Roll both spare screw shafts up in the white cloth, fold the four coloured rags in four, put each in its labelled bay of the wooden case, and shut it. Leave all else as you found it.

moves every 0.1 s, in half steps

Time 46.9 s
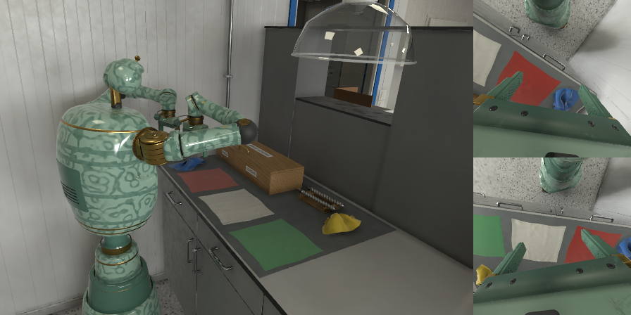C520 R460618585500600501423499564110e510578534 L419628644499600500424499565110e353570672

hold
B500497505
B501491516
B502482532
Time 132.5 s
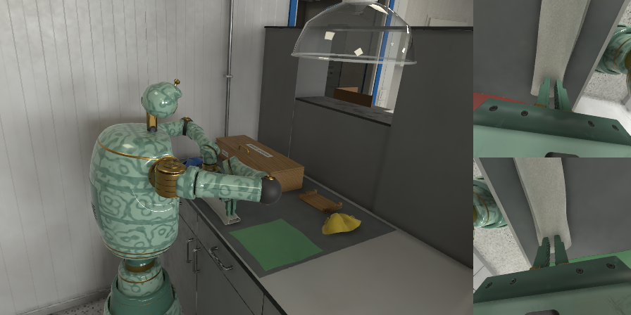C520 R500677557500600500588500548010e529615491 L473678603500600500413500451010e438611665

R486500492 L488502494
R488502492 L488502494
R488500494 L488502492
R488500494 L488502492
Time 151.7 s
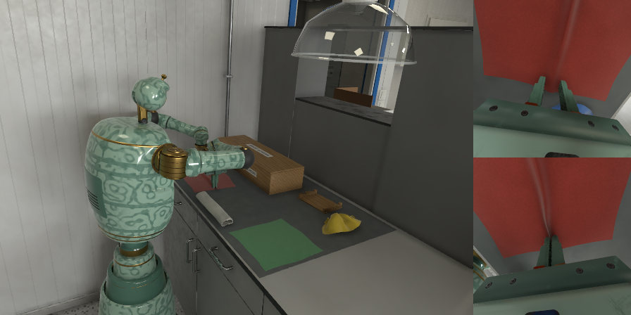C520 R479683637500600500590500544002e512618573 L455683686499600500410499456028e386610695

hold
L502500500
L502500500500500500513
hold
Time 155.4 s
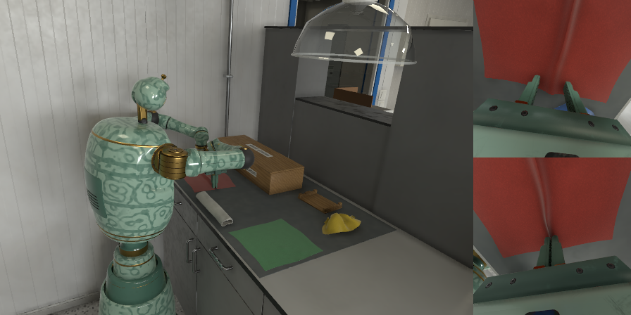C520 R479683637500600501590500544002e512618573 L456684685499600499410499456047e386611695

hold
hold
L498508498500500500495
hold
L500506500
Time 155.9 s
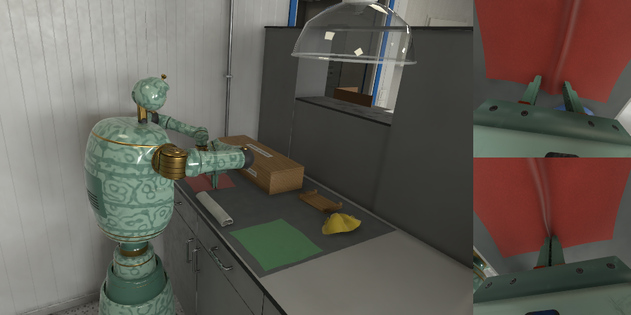C520 R479683637500600501590500544002e512618573 L456684685500600500410500457042e386611695

hold
L500506500500500500493
hold
hold
hold
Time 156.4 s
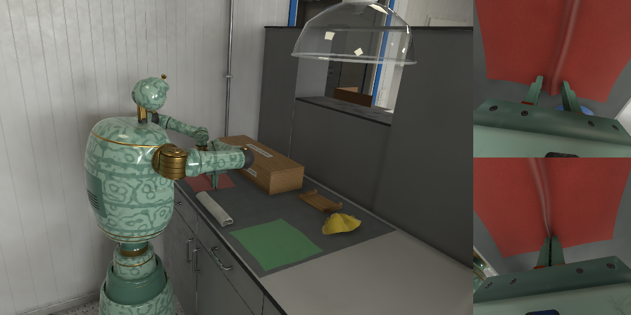C520 R479683637500600501590500544002e512618573 L456684685499600500410499457036e386611695

L498508500500500500495
hold
L500506500
hold
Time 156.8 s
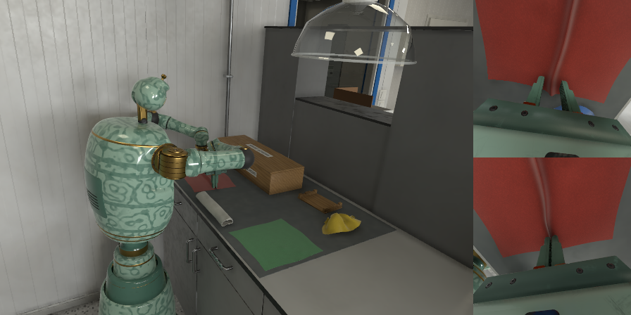C520 R479683637500600501590500544002e512618573 L456684685499600500410499456032e386611695

L500506500498500500494
hold
hold
L498508500
L498508500500500500494
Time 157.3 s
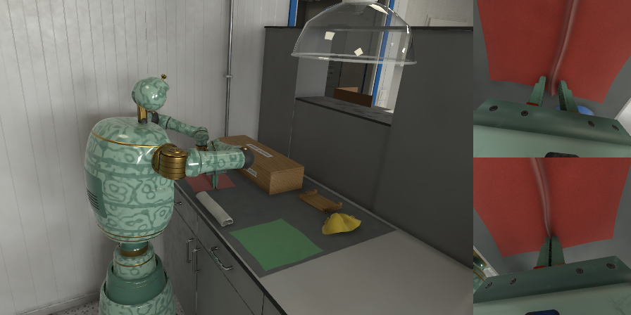C520 R479683637500600501590500544002e512618573 L456684685500600499410499457026e386611695

hold
L500506500
hold
L500506500500500500494
hold
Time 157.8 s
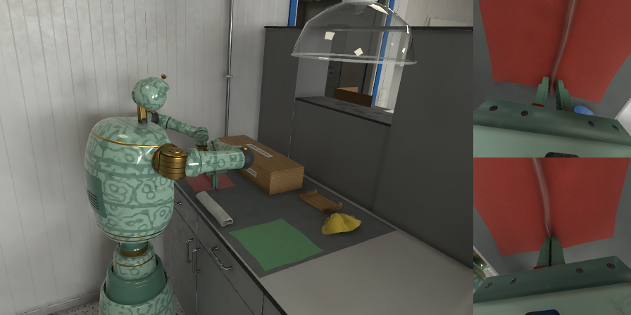C520 R479683637500600501590500544002e512618573 L456684685500600500410500457015e386611695

L500508500
hold
L500506500500500500494
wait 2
L500508500
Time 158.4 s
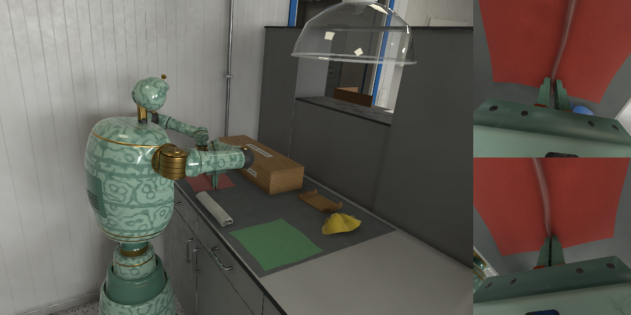C520 R479683637500600501590500544002e512618573 L456684685500600500410500456010e386611695

L500508500498500500497
L500506500
L500506500500500500503
hold
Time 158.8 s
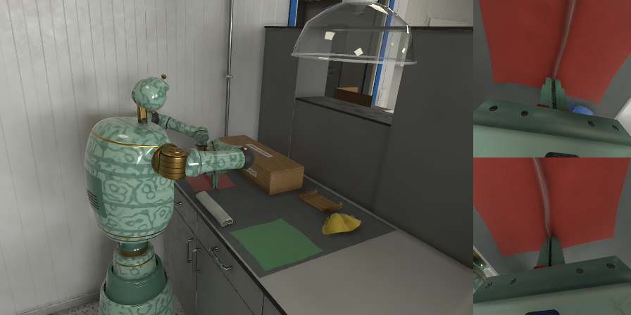C520 R479683637500600501590500544002e512618573 L456684685500600500410499456005e386611695

L500508500500500500495
hold
L498506500
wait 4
L500508500
hold
hold
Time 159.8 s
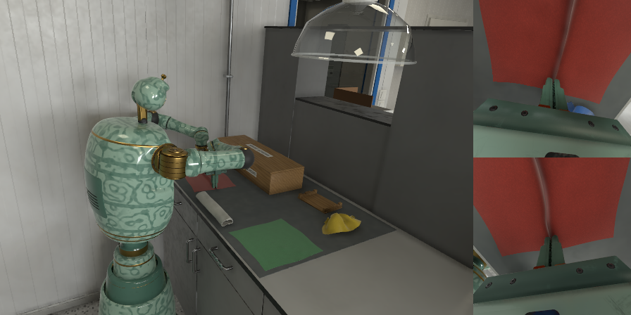C520 R479683637500600501590500544002e512618573 L456684685500600500410500456002e386611695

R500498498 L498498500
R500486500 L500486500
R502470500 L500470500
R502458498498500500500 L500458498
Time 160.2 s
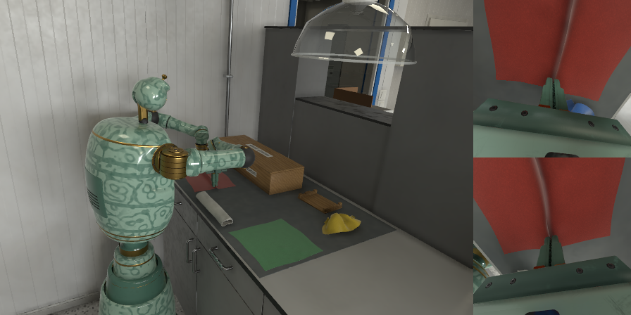C520 R479680637500600500590500544002e512616573 L456681686500600500410500457002e386609695

R504454498 L502454498
R508454502 L506454500
R514454502 L510454500500498500500
R518454500 L516452498
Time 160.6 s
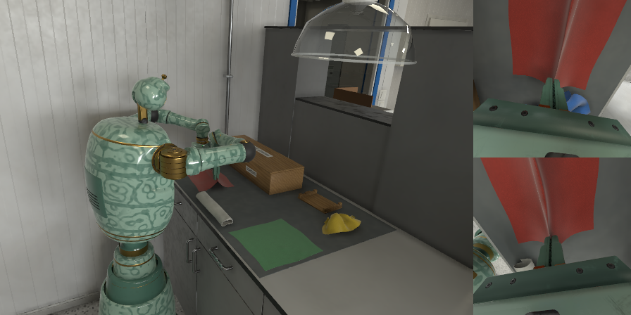C520 R480671637500600499590500544002e512610572 L457672686500600500410500456002e386604695

R524454498500498500500 L522454498500498500500
R528456498 L526456496
R532460500500498500500 L526460496500498500500
R534464500500498500500 L528462496500496500500
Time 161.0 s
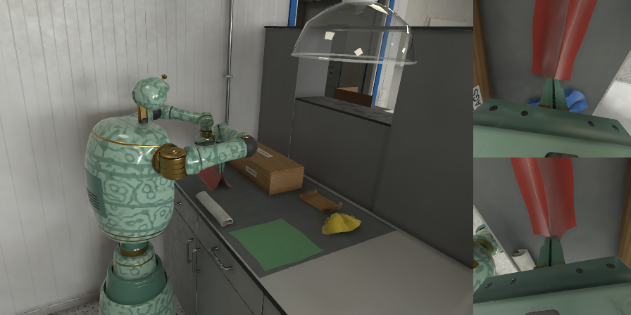C520 R486662637500600500589500545002e514603570 L462662685500600499411499455002e391599693

R536468498500496500500 L530466496500496500500
R538470498500496500500 L532470496500496500500
R534476498500496500500 L530476496
R532480500 L526482496502498500500
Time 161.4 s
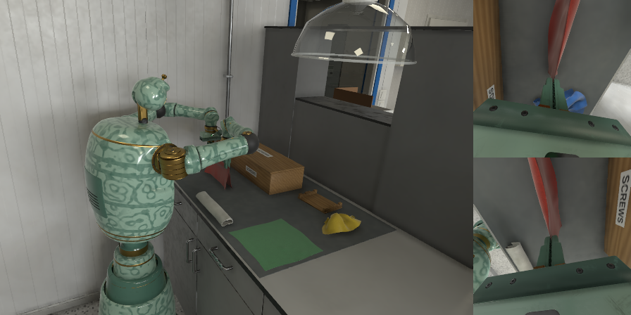C520 R495654637499600500588501547002e515599567 L469655684499600499412499452002e397596690

R524486500 L520486496
R516492498500498500500 L512492496500498500500
R506496498 L506496498
R502498500
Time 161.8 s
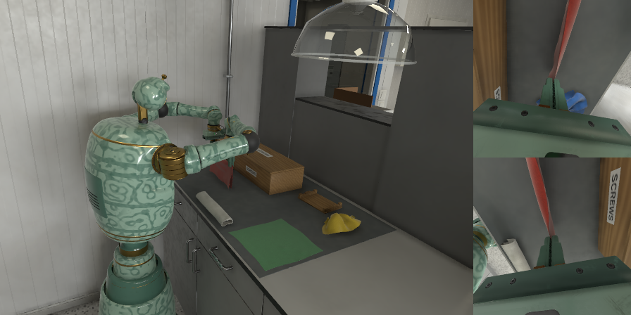C520 R498652637499600500587501549002e515598566 L472653684499600500413499451002e400595688

hold
hold
hold
hold
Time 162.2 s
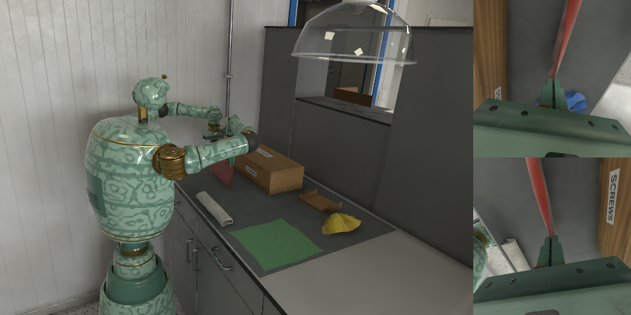C520 R499652637499600500587501549002e515598566 L472653684499600500413499451002e400595688

hold
hold
hold
hold
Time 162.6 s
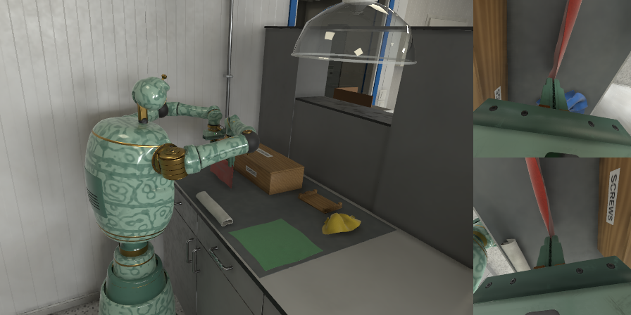C520 R499652637499600500587501549002e515598566 L472653684499600500413499451002e400595688

hold
hold
hold
R504502492 L504500492
R510504484500500498500 L512504484500500498500
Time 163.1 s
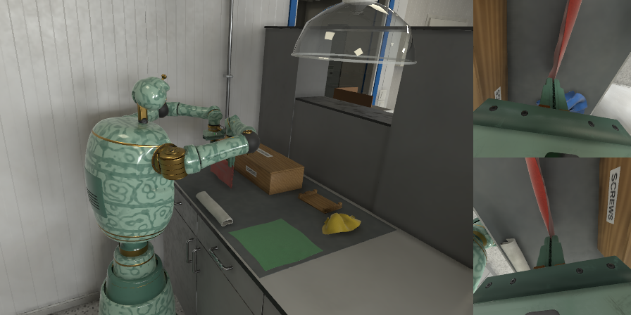C520 R499653636500600500587500549002e515598566 L473653683499600500413499451002e401595688

R512510480 L514510480502500496500
R508514482502500496500 L510514482502500496500
R498520482504500492500 L498520484504500492500
R486524482508500488500 L486526484508498488500
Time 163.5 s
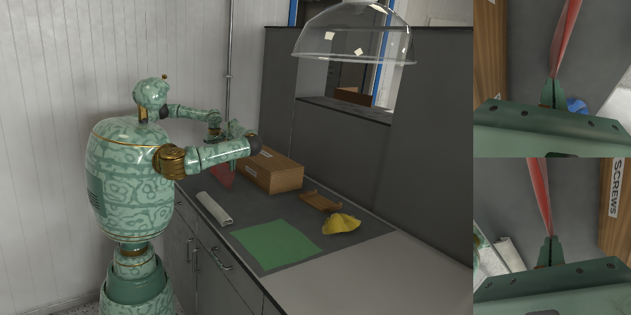C520 R501656633503600501587497549002e517599562 L475657680503600501413503451002e401597688

R476528482508500486500 L476528482508498486500
R472530480508498486500 L472528480506500486500
R472530482506498488500 L474528482506500488500
R476526484506500490500 L476526484506500490500
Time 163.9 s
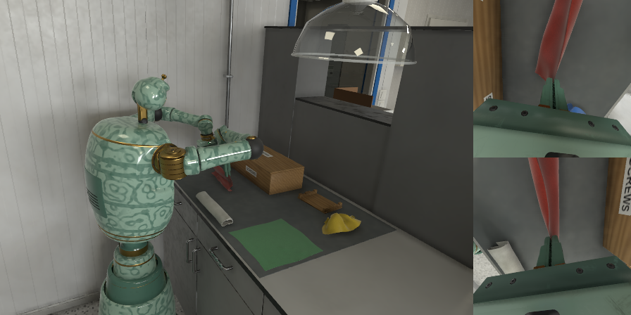C520 R495663629514599508586484548002e519602559 L469664675514599508414516451002e393601692

R476528484506500490500 L476528484506500490500
R476528484506500490500 L476528484506500490500
R476526486506500492500e500520504 L474528484504500490500
R476526486504500492500 L474526486504500490500
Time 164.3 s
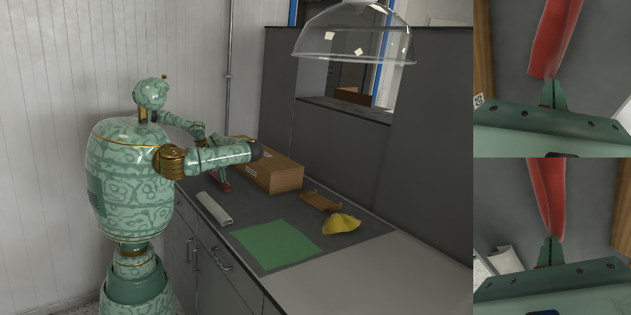C520 R490669625521597512585476547002e519605560 L463670672522597511416524452002e387605695

R476528484504500490500 L476526486506500490500
R474526484506500490500 L476528486506500492500
R474526484506500490500 L476528484506500492500
R476526484506500490500 L474526486506500490500
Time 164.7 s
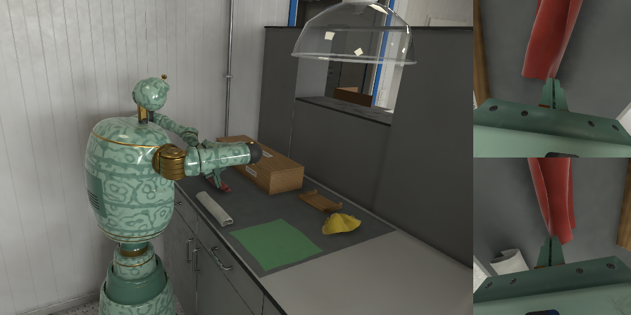C520 R484675622528595516583468546002e518608562 L458676669528595516418532453002e382609696

R474526484506500490500 L474526486506500490500
R472522486506500490500 L474524486506500490500
R476518486504500490500e486496526 L476518486506500490500
R480514488504500492500e484486526 L478514488504500492500
